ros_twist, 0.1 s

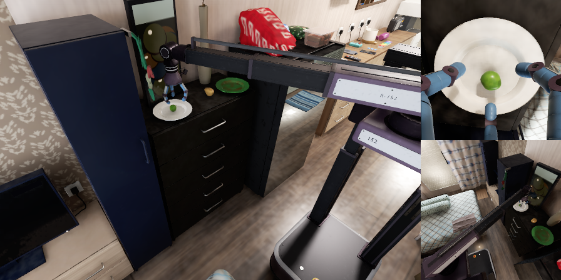R 438 -896 1106, 0 0 -100, 33 95 0, 74, tips 0 -46 147, 39 22 147, -39 22 147. Camera 980 62 1719, -49 -60 -64, -77 63 -1

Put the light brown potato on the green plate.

twist: {linear: {x: -0.212, y: -0.015, z: 0.000}, angular: {x: 0.00, y: 0.00, z: -0.19}}
gripper: {position: 0.083}
thumb: {thumb_x: 0.000, thumb_y: 0.000, thumb_z: 0.000}
index: {index_x: 0.000, index_y: 0.000, index_z: 0.000}
middle: {middle_x: 0.000, middle_y: 0.000, middle_z: 0.000}
